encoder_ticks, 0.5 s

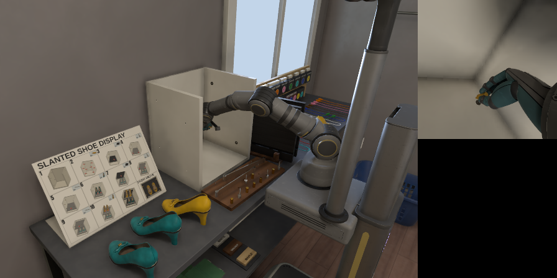R joints -29 56 -35 72 -21 29 -30, 655 -61 150, 12 -89 -43, 77 36 -53, 4, tips 13 31 104, 20 46 105, 6 48 106. Torso joints 573. Base. Camera -232 986 773, 58 -68 -45, -76 -65 2
1719,2684,1644,2869,1814,2380,1702,4,13,31,104,20,46,105,6,48,106,573,0,0,2048

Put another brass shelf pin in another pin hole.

1652,3008,1409,2619,1760,2509,2040,1,13,41,101,20,43,104,5,43,103,573,0,0,2048
